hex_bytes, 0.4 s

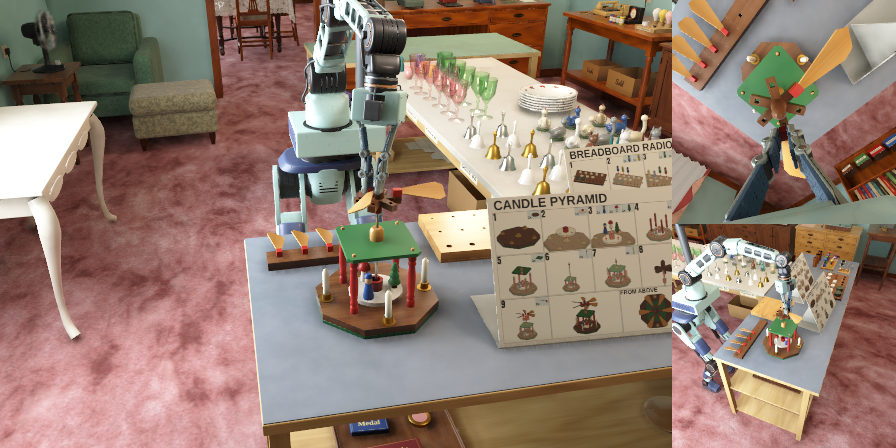R 64 488 1142, -8 98 -18, 94 2 -33, 13. Base. Camera 794, -1 45 89, 100 2 0

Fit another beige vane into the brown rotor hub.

81581C86F8378037DFF32800800800
